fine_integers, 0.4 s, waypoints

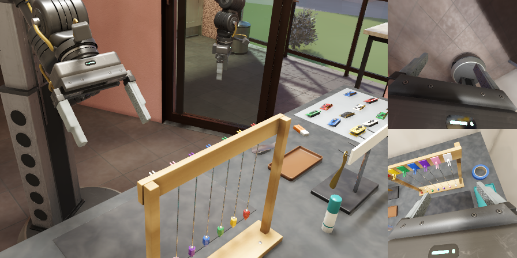R 495 -560 316, 61 -38 -70, -53 -85 0, 110. L 508 377 80, 0 0 -100, 0 -100 0, 110. Base. Camera 746 -1027 609, -21 84 -49, 96 26 4
49452,-55987,31578,26035,-7473,11014,11000,50751,37744,8048,31414,0,-9,11000,0,0,0

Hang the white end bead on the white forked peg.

done
